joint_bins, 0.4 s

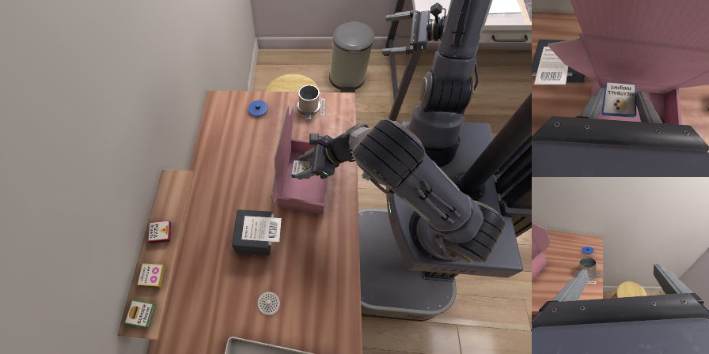R joints 93 5 -18 135 79 85 2, 190 -480 1075, 94 -18 -29, -9 -95 30, 110. L joints -27 48 18 121 72 -51 127, 440 -32 963, 66 -5 -75, -8 -100 0, 53. Torso joints 570. Base. Camera 410 517 1904, 13 -47 -87, -99 -11 -8

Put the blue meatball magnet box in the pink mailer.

128 128 128 128 128 128 128 255 109 171 129 92 128 120 133 117 128 128 128 128
